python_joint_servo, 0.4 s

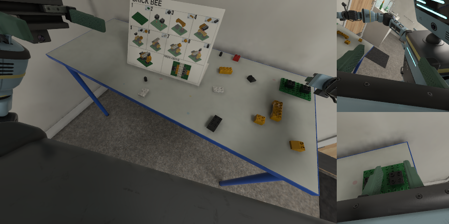R joints 126 51 -119 69 -145 29 82, 762 -494 67, 81 -23 -53, -28 -96 0, 43. L joints 68 52 2 118 -36 78 -19, 377 223 361, -16 -98 -7, -94 13 33, 110. Torso joints 316. Base. Camera 209 18 452, 52 14 -84, 26 -97 0
right.servo_j([2.200, 0.881, -2.077, 1.204, -2.523, 0.501, 1.433])
right.gripper.move(0.043)
left.servo_j([1.183, 0.906, 0.030, 2.056, -0.627, 1.365, -0.324])
left.gripper.move(0.110)
torso.move(0.316)
base.move(0.000, 0.000, 0.000)

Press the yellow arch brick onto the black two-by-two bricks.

right.servo_j([2.243, 0.895, -2.081, 1.228, -2.466, 0.521, 1.374])
